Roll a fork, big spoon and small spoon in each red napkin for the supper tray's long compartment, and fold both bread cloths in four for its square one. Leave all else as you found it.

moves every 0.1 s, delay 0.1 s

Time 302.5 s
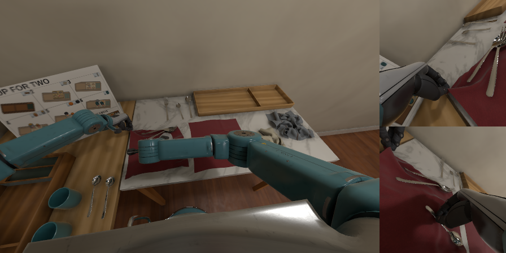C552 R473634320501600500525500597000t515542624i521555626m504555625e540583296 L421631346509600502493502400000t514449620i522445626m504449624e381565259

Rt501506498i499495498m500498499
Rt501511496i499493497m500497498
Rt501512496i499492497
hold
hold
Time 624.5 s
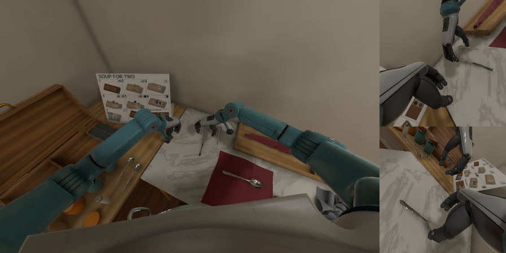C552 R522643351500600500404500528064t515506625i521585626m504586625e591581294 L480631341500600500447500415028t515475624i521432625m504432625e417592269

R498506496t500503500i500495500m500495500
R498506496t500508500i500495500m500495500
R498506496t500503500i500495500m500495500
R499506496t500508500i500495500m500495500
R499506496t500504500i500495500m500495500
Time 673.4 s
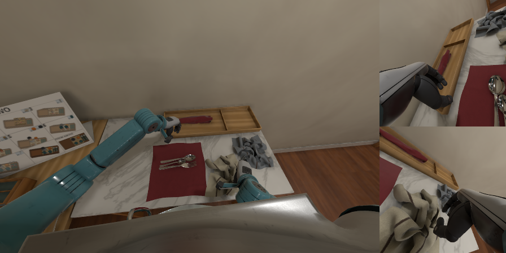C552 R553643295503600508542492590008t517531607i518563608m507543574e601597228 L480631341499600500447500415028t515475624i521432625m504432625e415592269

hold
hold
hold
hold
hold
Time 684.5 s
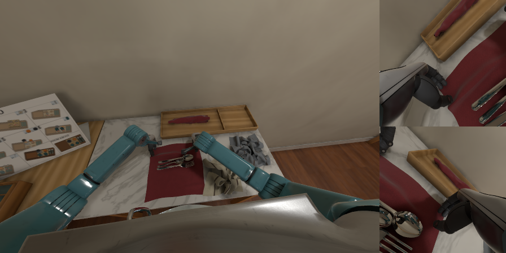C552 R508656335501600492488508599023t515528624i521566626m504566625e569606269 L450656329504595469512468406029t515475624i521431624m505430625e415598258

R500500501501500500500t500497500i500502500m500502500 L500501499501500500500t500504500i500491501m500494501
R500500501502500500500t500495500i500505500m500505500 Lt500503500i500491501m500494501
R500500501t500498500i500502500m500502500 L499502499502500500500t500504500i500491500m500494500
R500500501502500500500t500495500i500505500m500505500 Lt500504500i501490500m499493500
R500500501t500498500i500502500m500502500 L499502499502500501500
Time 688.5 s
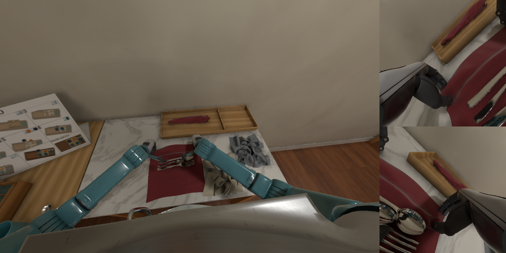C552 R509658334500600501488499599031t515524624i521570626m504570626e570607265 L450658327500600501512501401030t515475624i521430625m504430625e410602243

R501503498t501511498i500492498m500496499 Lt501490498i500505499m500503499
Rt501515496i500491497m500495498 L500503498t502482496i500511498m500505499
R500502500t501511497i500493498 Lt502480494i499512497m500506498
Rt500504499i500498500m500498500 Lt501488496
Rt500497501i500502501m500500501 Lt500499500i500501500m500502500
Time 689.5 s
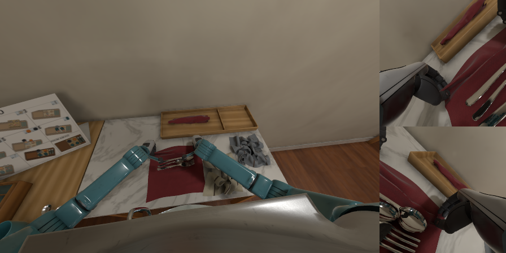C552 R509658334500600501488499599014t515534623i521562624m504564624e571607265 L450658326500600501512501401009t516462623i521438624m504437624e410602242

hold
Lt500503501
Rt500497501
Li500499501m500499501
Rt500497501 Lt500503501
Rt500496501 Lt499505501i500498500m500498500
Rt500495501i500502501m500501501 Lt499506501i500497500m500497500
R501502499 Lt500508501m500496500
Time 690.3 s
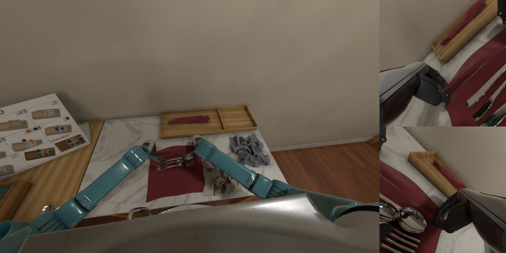C552 R509658334500600501488499599016t515533623i521563625m504564625e571607265 L450658326500600501512501401012t516465623i521437625m504438625e410602242

Rt500495501i500502500 Li500498501m500497501
Rt500495501i500502500m500501500 Lt500508501
Ri500502500 Lt500504501i500501500m500501500
Rt500495501i500501500 Lm500501500
Rm500501500 Lt500498500i500503499
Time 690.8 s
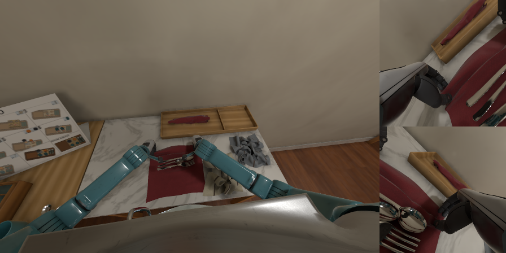C552 R509658334500600501488499599020t515530624i521566625m504566625e571607265 L450658326500600501512501401021t515471624i521435625m504435625e410602242

Rt499494501 Lt500494499i500505499m500501500
Rt499498500i500498500m500498500 Lt501489497i499507498m500503499
Rt500505499i500497499m500498499
R500502499t501513497i500493498m500496499 L500502500t500496499
Rt502519494i500489497m500495498 Lt500502501i500499501m500499501
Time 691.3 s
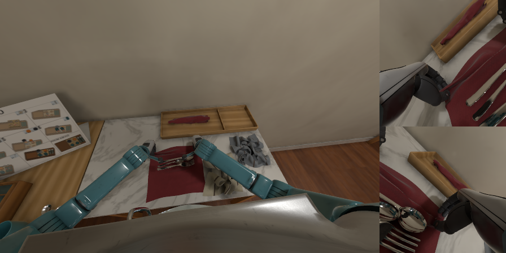C552 R509658333500600501488499599019t515531624i521564625m504564625e571607265 L450658326500600501512501401006t516461621i520442623m505438624e410602242

Lt499505502i501497501
R500501500t500506498i500496499m500497499
Rt500499501i499500500m500499500 Lt499504501
Rt499496502i500501501m500501501 Li500499501
Rt499495502i500502501 Lt500504501i500499501
Lt500505502i500498501
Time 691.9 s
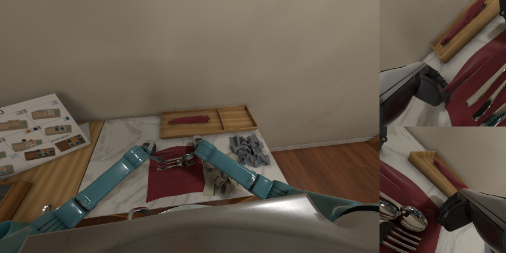C552 R509659333500600501488499599002t516542621i521557623m504560623e571607264 L450658326500600501512501401010t515464623i521440624m504438624e410602242

R500501499t500497502i500502501
Rt500497501i500502501 Lt500503501i500499500m500499501
Rt500497501i500502501m500500501 L500502500t501494499i500505499m500502500
Lt501487496i499511497m500505499
Rt500497501i500502501 Lt502484494i499512496m500506498
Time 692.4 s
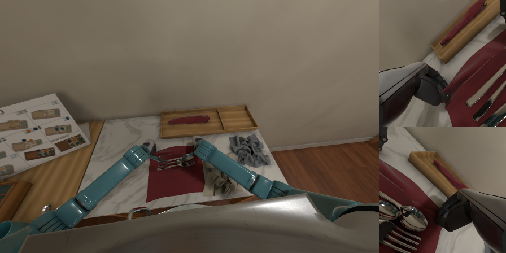C552 R509658333500600501488499599007t515538623i521559625m504561625e571607264 L450658326500600501512501401009t516463623i521441625m504438625e410602242

Lt501490497i499507498
Lt500496499i500504499m500501500
Rt500502500i500499500m500499500 Lt500499500i500502500m500498501
L499501501t500501500i500501500
Lt501492498i500506498m500502500
Rm500499500 Lt502481492i499513495m500506498
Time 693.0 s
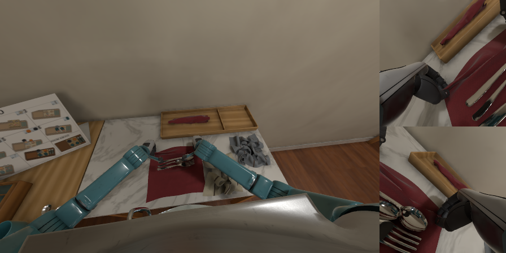C552 R509658333500600501488499599007t515538623i521559625m504560625e571607264 L451658326500600501512501401001t515459622i521445624m504442624e410602242

R501501500t500499500 Lt504473486i499518491m500509496
Lt504473486i499520491m500508497
Rt501506498i500496498m500497499
Rt502518493i500489495m500494497
Rt504528487i499482492m500491496 Lt505473486i499521490m500506497
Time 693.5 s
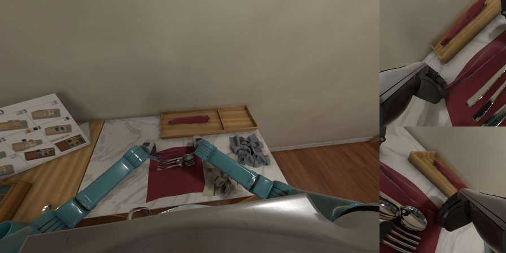C552 R509658333500600501488499599004t515539623i521558624m504559625e571607264 L450658326500600501512501401000t515457622i520445625m504447623e410602242

Rt503526487i499483493m500492497
Lm501506497
Rt503525487i499481492m501495498 Li498521490
Rt503525486m501494497 Lt504473486
Ri498480491 L500501500
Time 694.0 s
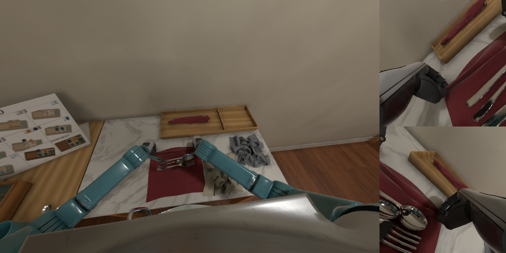C552 R509658333500600501488499599000t516545622i521556624m504552622e571607264 L450658327500600501512501401000t515457622i522445625m504447623e410602242

Li499522490
Lm500507497
Rt504526486
hold
Li499522489
Rm500493497 Lt505472486
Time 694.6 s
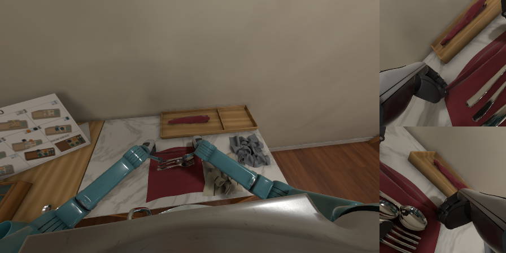C552 R509658333500600501488499599000t516546621i523554624m505553622e571607264 L451658327500600501512501401000t514457622i520445625m504447623e410602242

R499501500
hold
R499501500 Li496522489m501508496
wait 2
Lm500509496
hold
Lt504472485
R500500500 L500501500
R500499500 L500499500
R500497500501500500500 L500497499501500500500i496523489
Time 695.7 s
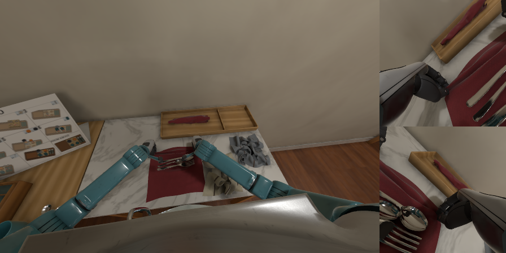C552 R509658333500600501488499599000t515546621i523554624m504553623e571607264 L450658326500600501512501401000t515456622i523445625m504446624e410602242

R500495499 L500495499
R500494498501500500500 L500495499
R500494499501500500500 L500495499501500500500
R500496499 L500495499
R500497499 L500496500
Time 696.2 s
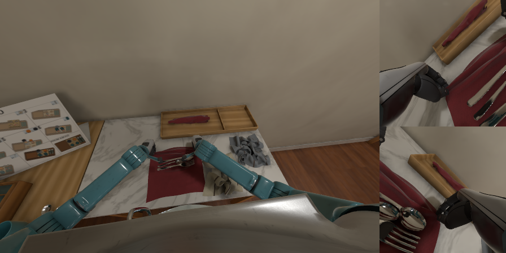C552 R509656332500600503488497599000t515546621i523554624m504552623e571607263 L450656326500600503512503401000t515456623i522445626m504447624e409602241

hold
hold
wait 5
R500499499501500500500 L500499499501500500500
R501498498 L500497498
R501497497502500501500 L500496496502500501500
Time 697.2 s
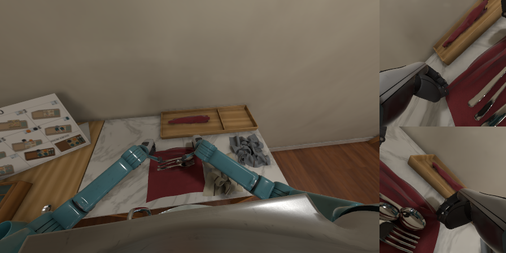C552 R509655332500600503488497599000t515546621i523554624m504552623e572607263 L451655326500600503512503401000t515456623i522445626m504447624e409602241

R501496497503500501500 L500495495502500501500
R501496496 L500495495502500500500
R501496496502500500500 L499495496502500500500
R501496496502500500500 L499495496503500500500
R501496496502500500500 L500495495
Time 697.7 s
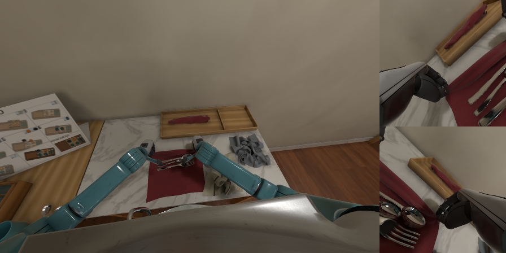C552 R509653330499600507488493599000t515546621i523554624m504552623e573608261 L450652324499600507512507401000t515456623i522445626m504447624e408602238

R501496496503500500500 L500495495502500500500
R501497495503500500500 L500495495503500501500
R501498494502500500500 L500496494503500501500
R501498494503500500500 L501498493503500500500
R502499494503500500500 L500499493503500500500
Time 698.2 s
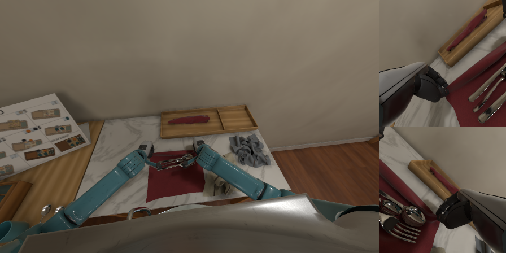C552 R510651328499599512488488599000t515546621i523554624m504552623e575608258 L450650321499599512512512401000t515456623i522445626m504447624e407602235

R502499494503500500500e506500496 L500499493503500500500
R501499494503500501500 L501498493503500501500
R501499494503500501500 L501498493
R501499494502500500500 L500499492502500500500
R501499494503500500500 L500498493503500500500
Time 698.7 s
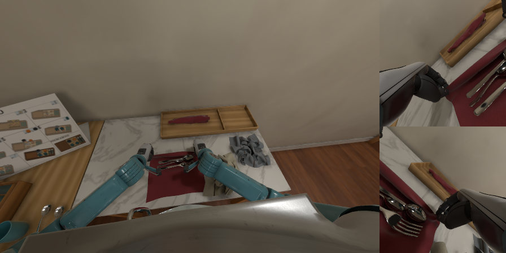C552 R510650325497598517488483598000t515546621i523554624m504552623e578608255 L451649318498599517512517402000t515456623i522445626m504447624e406602230

R501499495 L500499494
R501499497502500500500 L500499496502500500500
hold
hold
hold
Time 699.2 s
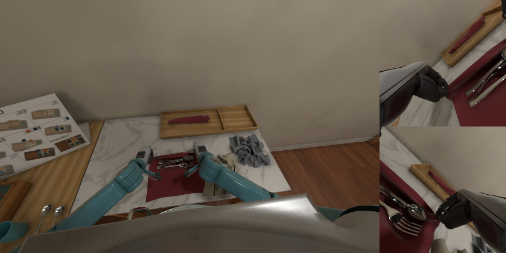C552 R511650323497598521488479597000t515546621i523554624m504552623e579608252 L451648315498598521512521403000t515456623i522445626m504447624e405602227

hold
hold
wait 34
R501500498 L500500498
R501500496501500500500 L500501496501500501500
R501500495 L500501494
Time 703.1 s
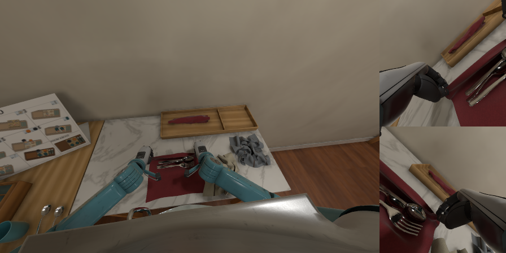C552 R511650323497598521488479597000t515546621i523554624m504552623e579608252 L451648315498598521512521403000t515456623i522445626m504447624e405602226

R501500494502500500500 L501501494502500500500
R501500493502500500500 L501501493502500500500e498498494
R500500492502500500500 L500501493502499500500e498498494
R500500493502500500500 L500501493502500500500
R501501493502500501500 L501502493502500500500
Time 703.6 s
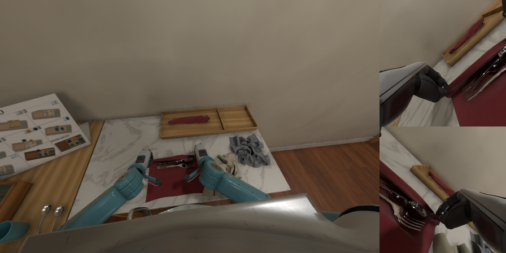C552 R511650319497597525488475596000t515546621i523554624m504552623e580608248 L451649311497597524512525404000t515456623i522445626m504447624e405602222

R501502493502500501500 L501503493502500500500
R501502493502500500500 L501503493502500500500
R501502494502500500500 L500503494502500501500
R501502494502500500500 L501504494502500501500
R501503493502500500500 L501504494502500500500
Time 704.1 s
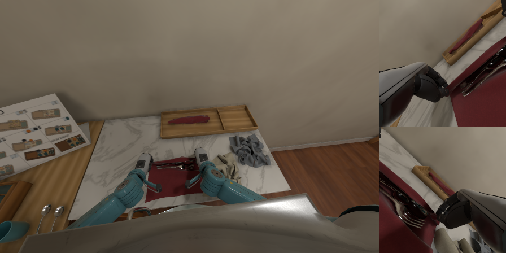C552 R511651316496596528488472595000t515546621i523554624m504552623e581608245 L452650308496596528512528405000t515456623i522445626m504447624e405602219

R501502493502500500500 L501504494502500500500
R501502495 L500503495502500500500
R501502497501500500500 L500502496
hold
R500500499
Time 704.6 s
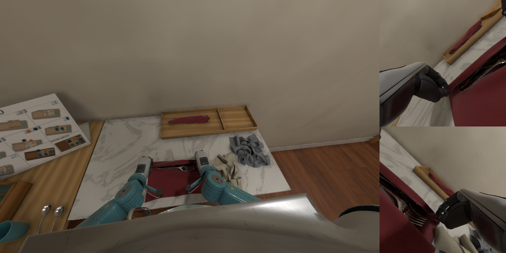C552 R512652313496595530488469594000t515546621i523554624m504552623e582608242 L452652306497595530512531405000t515456623i522445626m504447624e406602216

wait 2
R500501499 L500501499
R501501497501500500500 L500502498501500500500
R501502495 L500503496
R501503494502500500500 L500503496502500501500
R501503494 L500504496
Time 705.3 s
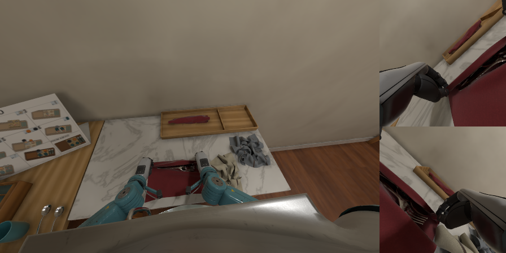C552 R512652312496595531488469594000t515546621i523554624m504552623e582608241 L452652305497595531512531406000t515456623i522445626m504447624e406602214

R501503493501500500500 L501504495502500500500
R501503493501500501500 L501503495
R501504493502500501500 L501504495501500500500
R500504494 L501504496502500500500
R500504494502500500500e501500498 L501505496
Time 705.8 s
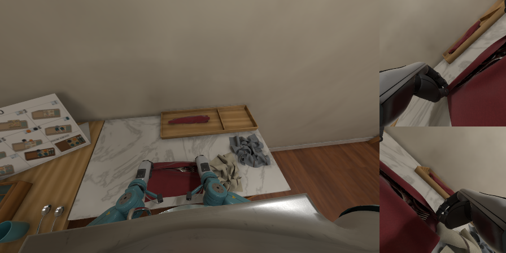C552 R513654308496594534488465593000t515546621i523554624m504552623e584608237 L453654302496594534511534407000t515456623i522445626m504447624e407602211

R500504494 L501504496502500500500
R500503494502500500500 L501504496
R500503495 L501503497501500501500
R500502497 L500503498
R500501499 L500502499501500500500
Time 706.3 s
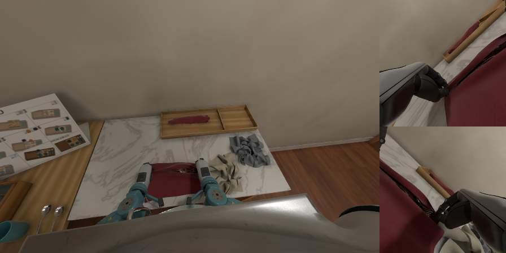C552 R512656306495593537488463592000t515546621i523554624m504552623e584607236 L453656301496593537511537408000t515456623i522445626m504447624e408602209

hold
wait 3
Rm501493497
Rt504521490i497484493m501494498 Lt504476488i498520491m500507497
R500500499t502507497i497493497m500499500 L500499499t502489496i498510496m500503499
Rt500493502i497502501m500505502 Lt501505501i500499499m500496501
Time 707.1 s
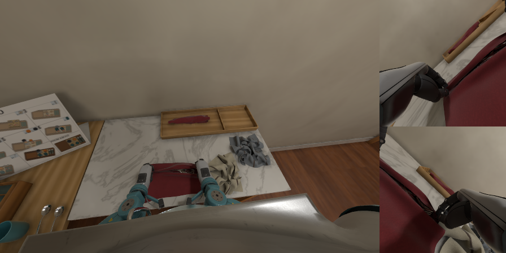C552 R512656305495593537488463592000t516546622i526553624m505552624e584607235 L453656300496593537511538408000t513456623i520445626m504447624e408602209

R501500498t499491503i496504501m500504502 L500500498t502506502i501499500m500498501
Rt500484503i498507501m500509502 Lt502512502i501494500m500493501
R500500499t500491502i499503501m500503501 L500500498t501507501i501497500m500498500
R500498498t500493500i499505500m500505500 L500498498t500507500i500494500m500494500
R501496497t501500500i500501500m500501500 L499496498t500501500i500499500m500499500
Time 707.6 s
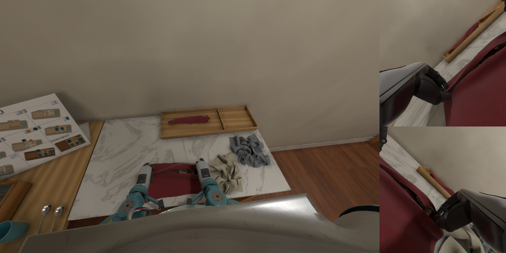C552 R513656305495593537488463592012t515533625i521560626m504560626e584607235 L453656300496593537511538408010t516466625i521441625m504441625e408602208

R502494497t500498500i500504500m500503500 L499494497t500503500i500496500m500496500
R502493497t500499500i500501500m500501500 L499493496t500501500i500499500m500499500
R502492497499500500500t500496500i500504500m500504500 L499492496498500500500t500504500i500496500m500496500e493497501
R501491498498500499500t500499500i500500499m500501500 L499491496497501500500t500501500i500499500m500499500
R501491498494498498500t500495500i500505500m500505500 L499490496493502500500t500505500i500495500m500495500
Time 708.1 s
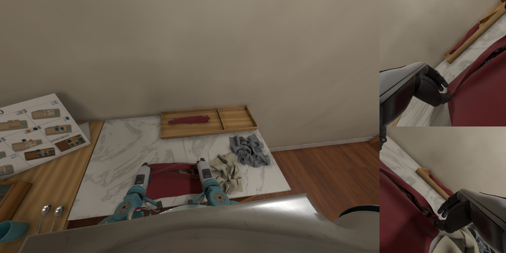C552 R514652303495593536488464593019t515530624i521563625m504564626e586607234 L453653298496593536511536407018t515470624i521436625m504437625e406600207

R501490497489497498500t500499500i500501500m500501500 L499490494489503500500t500501500i500499500m500499500
R501490496488495498500t500495500i500506501m500505500 L499490492488505500500t500505500i500495500m500495500
R500491494489492497500t500499500i500501500m500501500 L500491490489508500500t500501500i500499500m500499500
R500492492490489497500t500495500i500505500m500505500 L500493489490510500500t500506500i500495500m500494500
R499493491492488497500t500499500i500500499m500500499 L501493489491512501500t500501500i500499500m500499500
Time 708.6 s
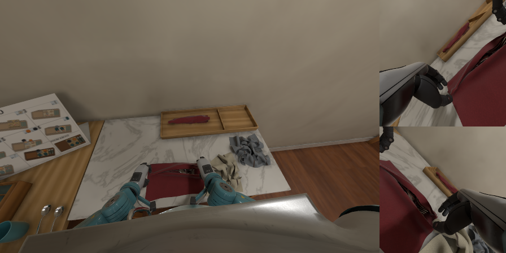C552 R514647300497598518478482596027t515526624i521568626m504568626e588606238 L452648293498598519502519402026t515474624i521432625m504433625e399597211

R499494491493488498500t500494500i500505500m500505500e512495517 L501494488492513501500t500506500i500495500m500495500
R499495491492487498500t500499500i500501500m500501500e511494518 L501494488492513501500t500501500i500499500m500499500
R499495493493489498500t500495500i500505500m500505500e508495514 L501495490493511500500t500505500i500496500m500495500
R499496495495492498500e505497510 L501496493495508500500t500503500i500497500
R499498496497495499500i500503500 L500498495497505500500
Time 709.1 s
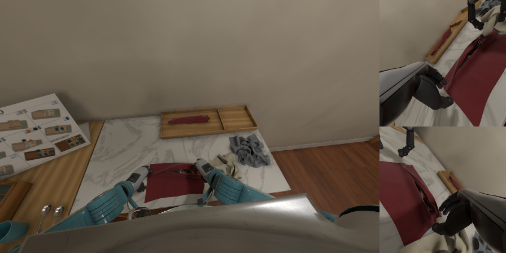C552 R513645295499600505457495590036t515521624i521572625m504572625e593604245 L453645287500600505480505402037t515479624i521428625m504427625e390591216

hold
L500500500
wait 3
R499502498 L501502498500501500500
R497505495 L501506495499502500500
R495509491499500500500 L501509491499504500500
